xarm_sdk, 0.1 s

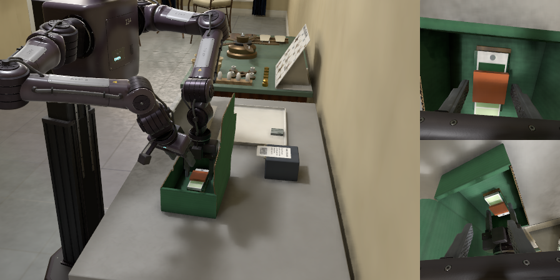R 437 -200 950, 9 59 -81, -98 18 2, 54. L 432 -61 824, 0 0 -100, 98 18 -1, 66. Base. Camera 911 -1202 1546, -33 84 -44, 93 37 2
right.set_servo_cartesian([437.1, -200.0, 949.6, 178.4, 36.3, -101.4])
right.set_gripper_position(421)
left.set_servo_cartesian([432.1, -60.6, 823.6, -179.7, 0.0, 100.6])
left.set_gripper_position(510)
base.move(0.0, 0.0, 0.0)

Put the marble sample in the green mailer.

right.set_servo_cartesian([437.0, -199.9, 949.6, 178.4, 36.4, -101.4])
left.set_servo_cartesian([432.0, -60.9, 830.3, -179.7, 0.0, 100.6])
